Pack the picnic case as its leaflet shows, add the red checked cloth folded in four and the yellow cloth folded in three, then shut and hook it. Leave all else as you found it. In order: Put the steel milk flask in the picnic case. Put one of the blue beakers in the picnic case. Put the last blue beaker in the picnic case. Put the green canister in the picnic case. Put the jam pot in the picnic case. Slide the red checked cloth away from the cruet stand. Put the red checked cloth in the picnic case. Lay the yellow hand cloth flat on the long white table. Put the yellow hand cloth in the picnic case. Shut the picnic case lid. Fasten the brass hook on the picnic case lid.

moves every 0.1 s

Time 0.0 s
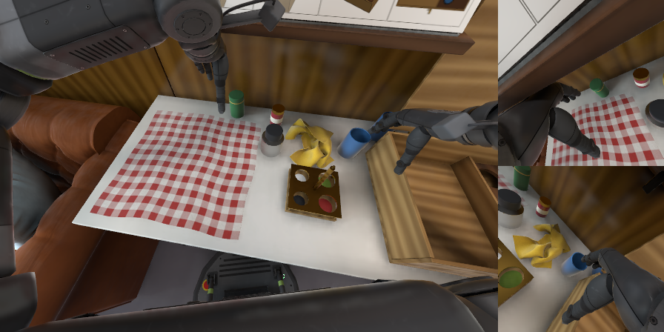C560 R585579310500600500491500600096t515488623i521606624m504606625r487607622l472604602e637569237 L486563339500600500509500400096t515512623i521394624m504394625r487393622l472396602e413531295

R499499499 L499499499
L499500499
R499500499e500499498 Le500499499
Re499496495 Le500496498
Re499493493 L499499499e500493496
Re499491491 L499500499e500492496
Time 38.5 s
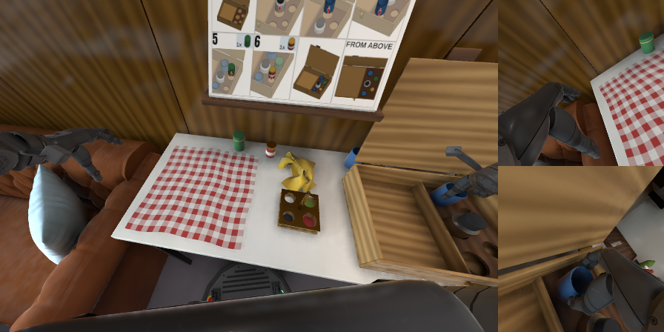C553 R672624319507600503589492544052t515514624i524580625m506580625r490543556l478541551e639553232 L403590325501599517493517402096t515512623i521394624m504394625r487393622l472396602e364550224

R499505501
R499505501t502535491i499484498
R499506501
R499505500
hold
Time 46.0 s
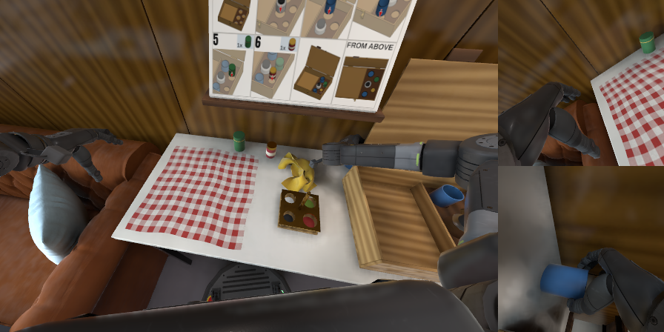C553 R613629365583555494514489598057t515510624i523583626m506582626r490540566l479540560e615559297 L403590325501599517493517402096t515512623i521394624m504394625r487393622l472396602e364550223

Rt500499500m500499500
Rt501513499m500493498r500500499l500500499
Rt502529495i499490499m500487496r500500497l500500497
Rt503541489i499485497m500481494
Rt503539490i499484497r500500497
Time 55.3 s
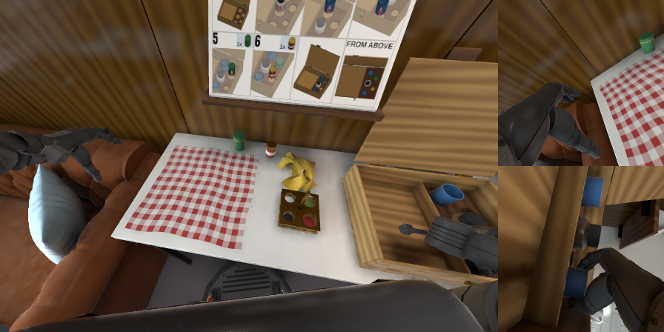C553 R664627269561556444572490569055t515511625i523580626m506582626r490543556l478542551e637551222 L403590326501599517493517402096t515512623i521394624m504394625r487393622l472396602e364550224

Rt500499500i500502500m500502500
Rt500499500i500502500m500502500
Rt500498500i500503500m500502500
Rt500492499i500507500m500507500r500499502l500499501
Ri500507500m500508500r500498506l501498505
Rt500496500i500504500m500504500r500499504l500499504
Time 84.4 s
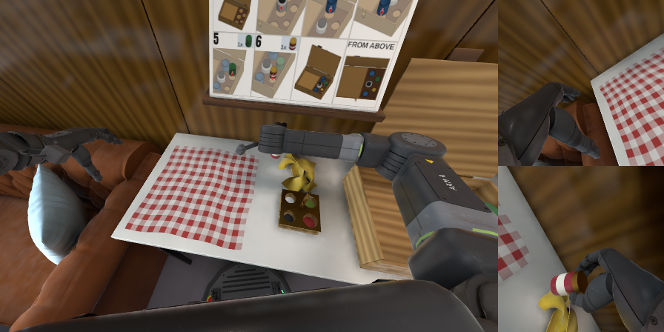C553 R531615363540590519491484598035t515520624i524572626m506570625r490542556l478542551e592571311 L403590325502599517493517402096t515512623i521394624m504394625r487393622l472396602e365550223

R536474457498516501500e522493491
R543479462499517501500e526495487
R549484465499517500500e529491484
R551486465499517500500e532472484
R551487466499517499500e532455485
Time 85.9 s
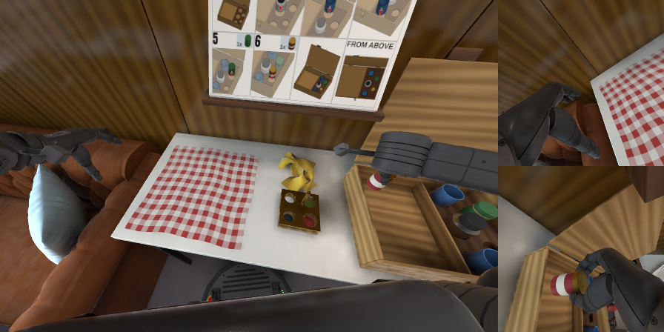C553 R603597317541591489554485583036t515521624i524572626m506571625r490543556l478542551e636549260 L403590325502599517493517402096t515512623i521394624m504394625r487393622l472396602e364550223

R556497474500499500500
R554498471500497500500
R554499469500496500500e491520409
R554498469500496499500e483519415
R554498469500496499500e476518424
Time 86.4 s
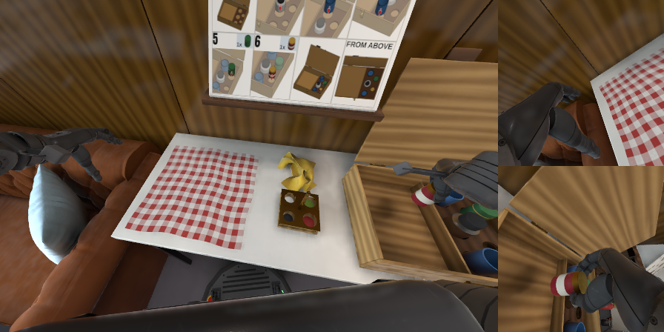C553 R630597304541591491551486585036t514521624i524572626m506571625r490543556l478542551e636558219 L403590326502598517493517402096t515512623i521394624m504394625r487393622l472396602e364550224

R553498470500496499500
R553499470500496500500
R553500471500496500500
R554501471501495500500e474501461
R554505473500491500500e477499468 Le500499500
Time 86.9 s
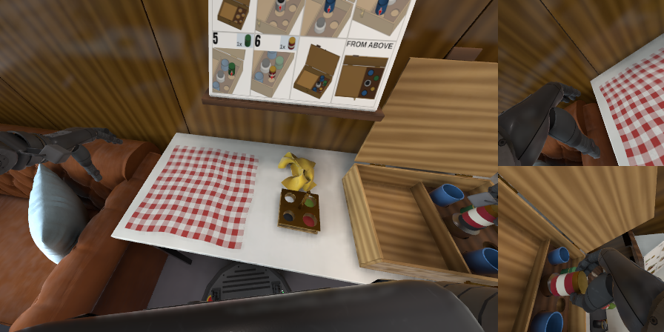C553 R656597289542591493545486588036t514521624i524572626m506571625r490543556l478542551e624560193 L403590326501598517493517402096t515512623i521394624m504394625r487393622l472396602e364550224

R553510474500487500500e481493475
R553515476500482500500e487484482
R551518478501481500500e494483491
R542523484501484499500
R530527490501489499500
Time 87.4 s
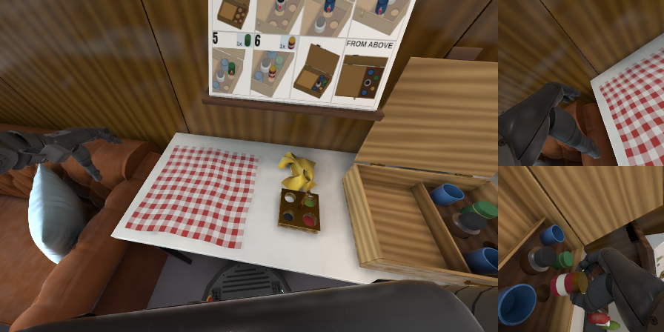C553 R680605278541591505521486597036t514521624i524572626m506571625r490543556l478542551e619555186 L403590326501599517493517402096t515512623i521394624m504394625r487393622l472396602e364550224

R515530495500494499500
R506528498
R500523500
R499517501t505539485i497478493m500482493
R499509501
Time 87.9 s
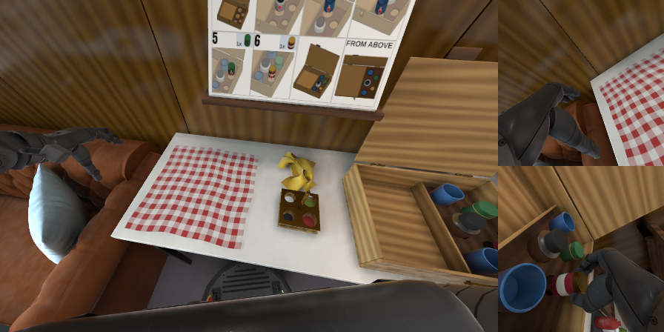C553 R685617276542591507516485598036t514521624i524572626m506571625r490543556l478542551e620558188 L403590326501599517493517402096t515512623i521394624m504394625r487393622l472396602e364550224

hold
hold
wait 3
R497499502
R497499503
hold
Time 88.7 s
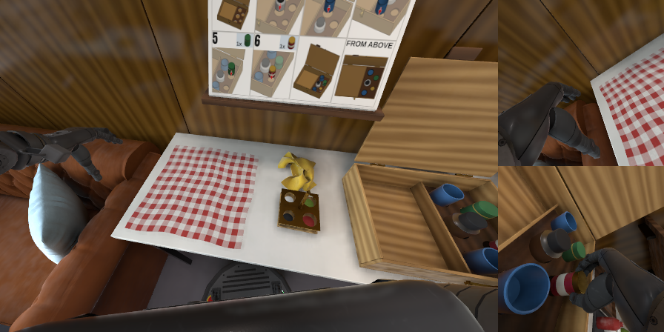C553 R684619277542591507516485598036t515520624i524572626m507571625r490543556l478542551e620559188 L403590326501599517493517402096t515512623i521394624m504394625r487393622l472396602e364550224

hold
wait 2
R500501501
R500504501500500501500
R500505501
R500505501
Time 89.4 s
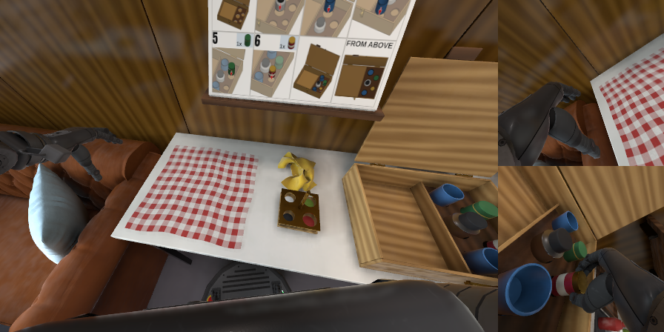C553 R684620277541591507516485598036t515520624i524572626m507571625r490543556l478542551e620559189 L403590326501599517493517402096t515512623i521394624m504394625r487393622l472396602e364550224

R500505501
R500505501
R500505501
R499505501
R499505501e500504500
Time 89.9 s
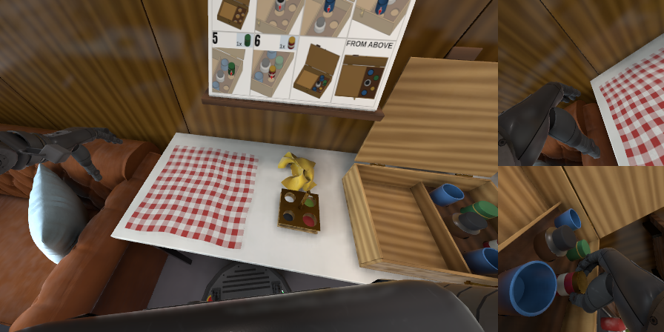C553 R685623277541591507516485598036t515520624i524572626m507571625r490543556l478542551e621560189 L403590326501599517493517402096t515512623i521394624m504394625r487393622l472396602e364550224

R499505501e498505499
R499505501e500504501
R499506500e500503501
R499505501e500504501
R499505501
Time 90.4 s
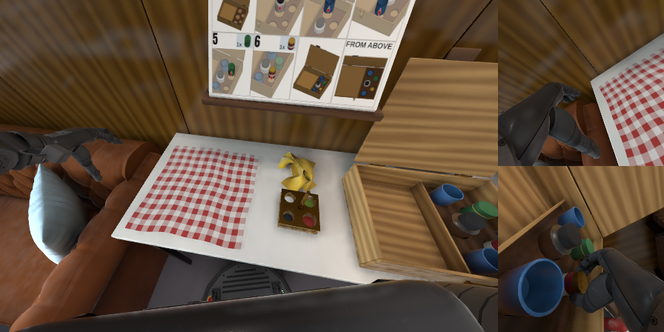C552 R685627277541591507516485598036t515520624i524572626m507571625r490543556l478542551e621562190 L403590326501598517493517402096t515512623i521394624m504394625r487393622l472396602e364550224

R499505501
R500505501
R500504501
R499502501
hold
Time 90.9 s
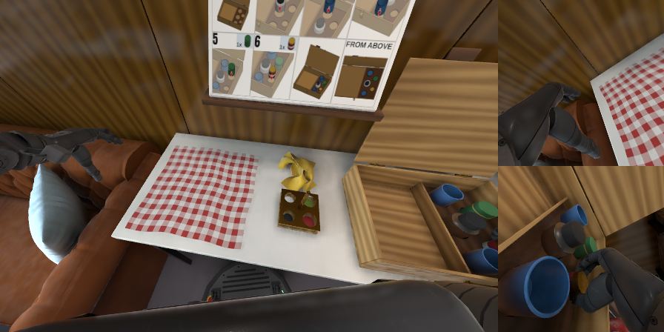C552 R685629277541591507516485598036t515520624i524572625m507571625r490543556l478542551e621564190 L403590326501599517493517402096t515512623i521394624m504394625r487393622l472396602e364550224

hold
hold
Rt503525494i499487497m499489497
Rt500504500i500498500m500498500
R500500501499500501500t500499500i500501500m500501500
Rt500499500i499502500m501502500
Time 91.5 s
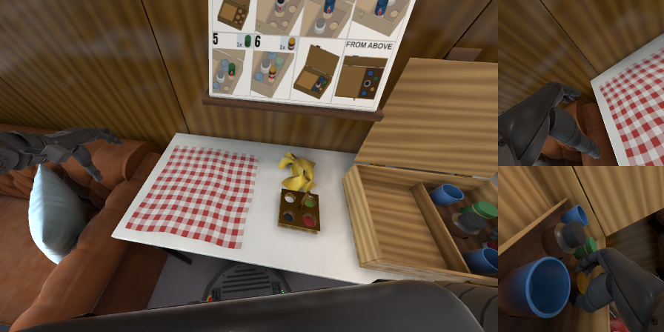C552 R685629277541591507516485598039t515518625i524573626m506571626r490543556l478542551e621564190 L403590326501599517493517402096t515512623i521394624m504394625r487393622l472396602e364550224

Rt500499500i500502500m500502500
Rt500499500i500502500m500502500
Rt500494499i500507500m500507500r500499502l500499502
Rr500497504l501498503
Rt500497500i500504500m500505500r500498506l501498505
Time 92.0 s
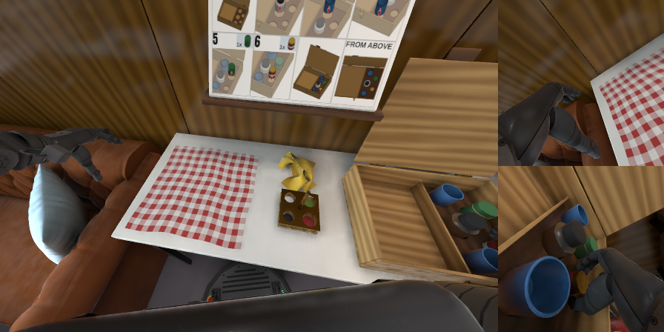C552 R685629277540591506516486598052t514512624i524580626m507579626r490541559l478540553e621563190 L403590326501599517493517402096t515512623i521394624m504394625r487393622l472396602e364550224

Rr500499503l500499503
R499497501r500500502
R499491501t501501500r500500502l500500502
R499482501501500499500
R499473501r500500502
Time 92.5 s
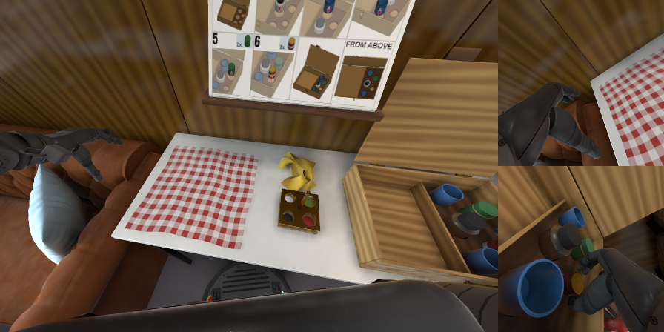C552 R685625277541591507516485598052t515513624i524580626m507580626r490540563l478539557e621562190 L403590326501599517493517402096t515512623i521394624m504394625r487393622l472396602e364550224

R497468504500499501500r500500502l501500502
R491466513499496506500r500500502e504487503
R484467524498493511500r500500502e510490512
R477468532497490515500l500500501
R475473532496490515500
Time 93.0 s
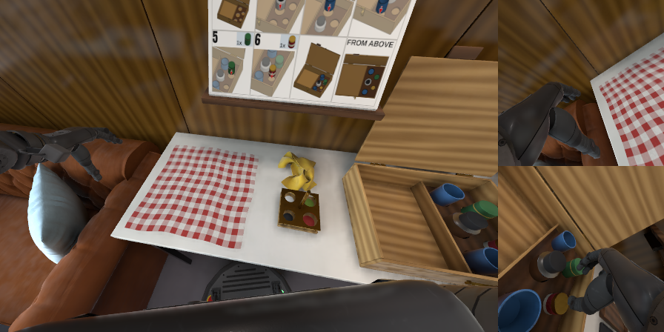C553 R678609286526596508508490599052t515513624i524580626m507580626r490540566l479539559e624555192 L403589326501599517493517402096t515512623i521394624m504394625r487393622l472396602e364550224

R478477527497492512500
R484486518497494508500
R492493509
R497497504
hold
hold
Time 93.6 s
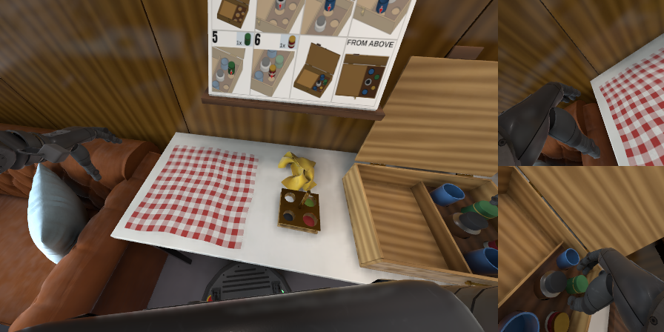C553 R672604292516598506502494600052t515513624i524580626m507580626r490540566l479539560e628553198 L403589325501598517493517402096t515512623i521394624m504394625r487393622l472396602e364550224

B499501499
B495508495
B489518489
R497497498500500500500 B482529483
R495495497 B476538477
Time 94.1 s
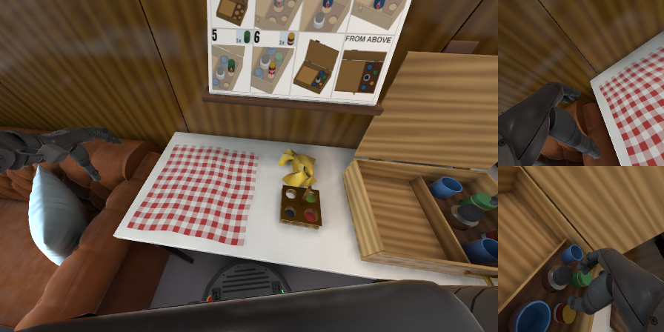C553 R671605291516599506502494600052t515513624i524580626m507580626r490540566l479539560e626553197 L402589325501599517492517402096t515512623i521394624m504394625r487393622l472396602e362550222

B471546472
B468553468
B466557466
B465558465
B464558465
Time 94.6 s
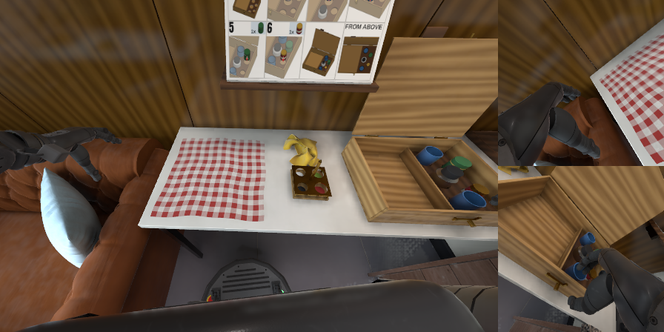C553 R672604292516599506502494600052t515513624i524580626m507580626r490540566l479539560e628553198 L403589325501598517493517402096t515512623i521394624m504394625r487393622l472396602e364550224

B466556466
B469551469
B474543474
B479534480
B485524485
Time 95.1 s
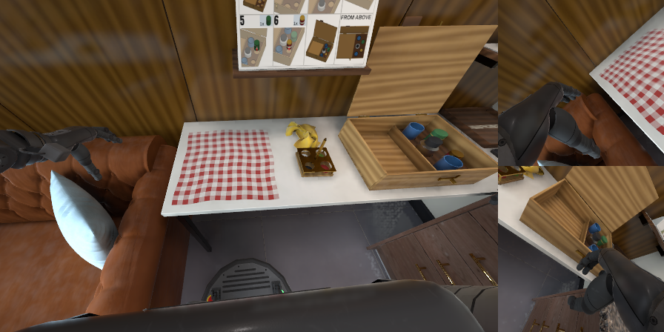C552 R672604292517598506502493600052t515513624i524580626m507580626r490540566l479539560e629553200 L404589326502598517493517402096t515512623i521394624m504394625r487393622l472396602e365550226

B492513492
hold
hold
hold
hold
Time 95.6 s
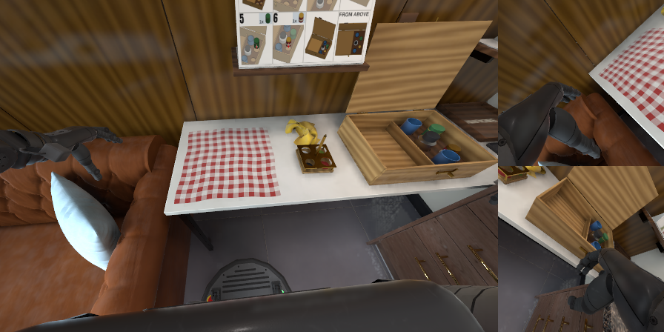C553 R672605292516599506502494600052t515513624i524580626m507580626r490540566l479539560e628553198 L403589326501599517492517402096t515512623i521394624m504394625r487393622l472396602e364550224

hold
hold
hold
hold
hold
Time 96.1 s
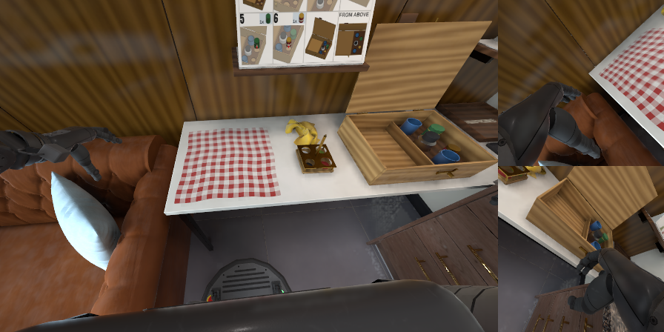C553 R672604292516599506502494600052t515513624i524580626m507580626r490540566l479539560e628553198 L403589326501598517493517402096t515512623i521394624m504394625r487393622l472396602e364550224

hold
hold
hold
Li501500500r500508501l500502501
Li502500500m501500500r500538496l502520507
Li502500500m502500500r502563471l505551498
